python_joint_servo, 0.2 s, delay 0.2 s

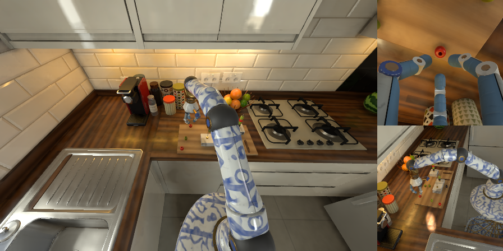R joints -24 48 2 56 -2 76 -65, 600 256 986, 0 0 -100, -3 100 0, 28, tips 0 -22 147, 19 11 147, -19 11 147. Torso joints 522. Base. Camera 19 165 1547, 68 12 -72, 18 -98 0
arm.servo_j([-0.422, 0.837, 0.040, 0.979, -0.029, 1.323, -1.141])
arm.gripper.move(0.028)
arm.move_thumb(0.000, -0.022, 0.147)
arm.move_index(0.019, 0.011, 0.147)
arm.move_middle(-0.019, 0.011, 0.147)
torso.move(0.522)
base.move(0.000, 0.000, 0.000)

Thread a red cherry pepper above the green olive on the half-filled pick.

arm.servo_j([-0.421, 0.840, 0.041, 0.992, -0.028, 1.309, -1.142])
arm.move_middle(-0.019, 0.010, 0.147)
